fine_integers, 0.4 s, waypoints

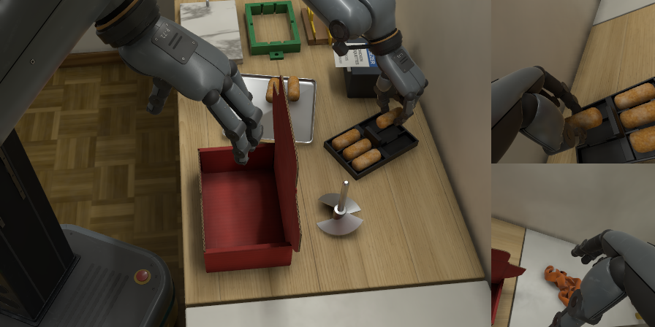R 495 -102 1276, 0 0 -100, 100 0 0, 96, tips 17 -13 122, 29 106 123, 6 107 125, -18 107 121. L 686 353 897, 1 -1 -100, -92 39 -1, 9, tips 17 -29 123, 25 -63 125, 6 -45 63, -14 -42 56. Base. Camera 703 -508 1774, -22 57 -79, 93 36 -1
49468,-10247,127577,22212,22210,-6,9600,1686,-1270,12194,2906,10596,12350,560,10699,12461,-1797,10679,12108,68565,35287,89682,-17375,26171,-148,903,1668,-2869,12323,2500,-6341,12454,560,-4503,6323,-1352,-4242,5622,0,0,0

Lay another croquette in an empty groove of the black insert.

49458,-10264,127571,22214,22214,-4,9600,1682,-1267,12195,2905,10593,12350,560,10697,12462,-1797,10676,12109,68682,35458,88467,-17375,26145,-134,0,1807,-3862,12040,2406,-5414,12176,560,-4512,6324,-1332,-4170,5668,0,1,2
